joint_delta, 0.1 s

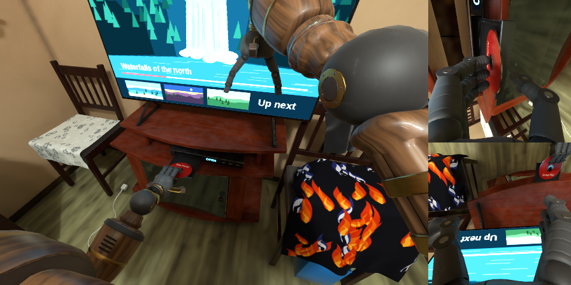R joints 113 -24 1 9 -112 -64, 671 43 942, 0 0 -100, 0 100 0, 126, tips 0 -75 145, 23 74 147, 0 74 147, -23 74 147. L joints -9 21 118 7 -47 15, 590 322 541, 87 2 -49, -49 -2 -87, 31, tips 0 26 145, 23 -24 146, 0 -24 146, -23 -24 147. Torso joints 413. Camera 147 22 1147, 75 20 -63, 26 -97 0

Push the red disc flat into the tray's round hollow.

R500500501500500500500 L505496493502495493501t500500500i500500500m500500500r500500500
